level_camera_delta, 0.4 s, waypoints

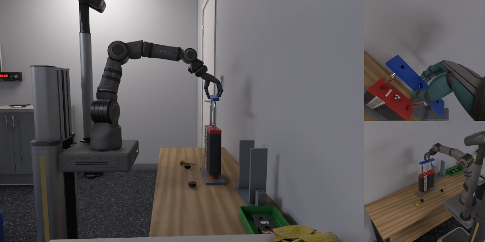R 146 48 1305, 4 100 3, 100 -4 3, 24, tips 12 21 104, 20 57 105, 6 58 105. Base. Camera 438, 0 13 99, 100 0 0

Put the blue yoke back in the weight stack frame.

R501504501498499499485t503526491i498486496m499487495 B500500500
